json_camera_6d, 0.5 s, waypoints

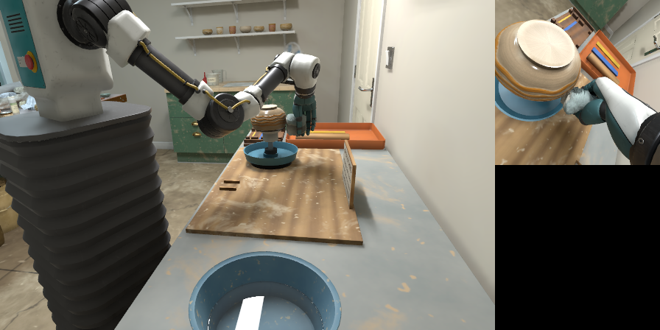R 176 -110 1052, 4 98 17, 12 -18 98, 0, tips 17 46 122, 22 59 125, 4 55 125, -13 51 122, -28 54 109. Base. Camera 412, -5 -93 -36
{"arm": {"position": [0.176, -0.110, 1.052], "rotation": [-0.992, 0.016, 0.126, 0.122, -0.176, 0.977], "gripper": 0.000, "thumb": [0.017, 0.046, 0.122], "index": [0.022, 0.059, 0.125], "middle": [0.004, 0.055, 0.125], "ring": [-0.013, 0.051, 0.122], "little": [-0.028, 0.054, 0.109]}, "base": [0.000, 0.000, 0.000]}

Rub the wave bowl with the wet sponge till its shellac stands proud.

{"arm": {"position": [0.176, -0.150, 1.052], "rotation": [-0.977, 0.160, 0.140, 0.113, -0.166, 0.980], "gripper": 0.000, "thumb": [0.018, 0.067, 0.111], "index": [0.020, 0.041, 0.118], "middle": [0.004, 0.048, 0.121], "ring": [-0.013, 0.051, 0.122], "little": [-0.028, 0.054, 0.109]}, "base": [0.001, 0.000, -0.001]}
